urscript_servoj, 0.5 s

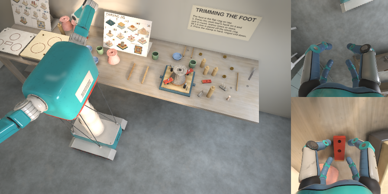R joints 32 103 -72 86 111 -50 -44, 291 -668 20, 0 0 -100, 86 51 0, 58, tips 0 -36 123, 36 0 123, 0 35 123, -36 0 123. L joints 63 93 -57 127 -82 85 -104, 353 376 185, 0 1 -100, -89 -45 0, 53, tips 0 33 123, 33 0 123, 0 -33 123, -33 0 123. Torso joints 400. Base. Camera -680 538 1256, 15 -50 -86, -96 -28 0
servoj([0.5554, 1.7942, -1.2518, 1.5073, 1.9410, -0.8668, -0.7759]) # right
rq_move(137) # right
set_thumb([0.000, -0.036, 0.123]) # right
set_index([0.036, 0.000, 0.123]) # right
set_middle([0.000, 0.035, 0.123]) # right
set_ring([-0.036, 0.000, 0.123]) # right
servoj([1.0967, 1.6317, -0.9920, 2.2095, -1.4247, 1.4844, -1.8170]) # left
rq_move(147) # left
set_thumb([0.000, 0.033, 0.123]) # left
set_index([0.033, 0.000, 0.123]) # left
set_middle([0.000, -0.033, 0.123]) # left
set_ring([-0.033, 0.000, 0.123]) # left
set_torso([0.400])
set_base([0.000, 0.000, 0.0000])

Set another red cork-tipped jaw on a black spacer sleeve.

servoj([0.5469, 1.7716, -1.2557, 1.4907, 1.9344, -0.8535, -0.7763]) # right
rq_move(139) # right
set_thumb([0.000, -0.034, 0.123]) # right
set_index([0.034, 0.000, 0.123]) # right
set_middle([0.000, 0.034, 0.123]) # right
set_ring([-0.034, 0.000, 0.123]) # right
servoj([1.0977, 1.6300, -0.9920, 2.2089, -1.4250, 1.4859, -1.8159]) # left
rq_move(148) # left
set_index([0.034, 0.000, 0.123]) # left
set_base([0.000, 0.000, -0.0004])
